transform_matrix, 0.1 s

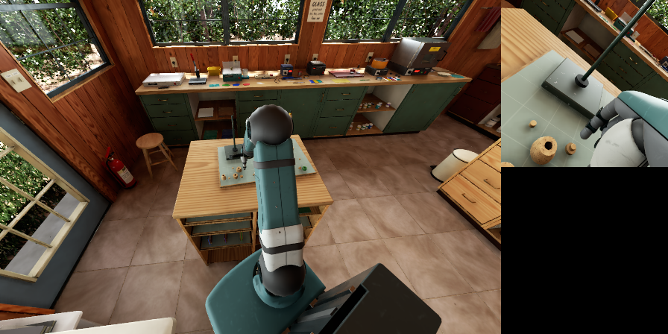R 591 -223 64, 3 6 -100, 87 -50 0, 29, tips 15 16 125, 15 78 126, 6 44 74. Base. Camera 7 127 723, 58 -39 -71, -56 -83 0
matrix: 0.498 0.867 0.032 0.591 0.865 -0.499 0.061 -0.223 0.069 -0.003 -0.998 0.064; gripper: 0.029; thumb: 0.015 0.016 0.125; index: 0.015 0.078 0.126; middle: 0.006 0.044 0.074
base: 0.000 0.000 0.000

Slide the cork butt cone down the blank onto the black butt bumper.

matrix: 0.462 0.887 0.029 0.601 0.884 -0.463 0.062 -0.202 0.069 -0.003 -0.998 0.048; gripper: 0.030; thumb: 0.015 0.017 0.125; middle: 0.006 0.043 0.074
